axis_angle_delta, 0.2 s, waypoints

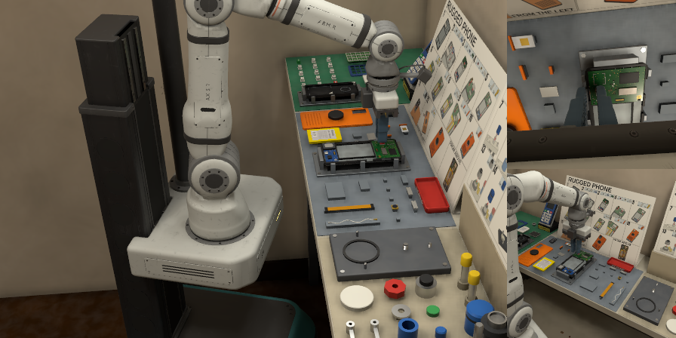R 418 113 48, 0 0 -100, 30 -95 0, 13. Camera 584 -1363 930, -25 80 -55, 96 26 -6

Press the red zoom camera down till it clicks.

position: 0.0 0.0 -0.5; rotation: -0.93 0.36 0.04 0.6
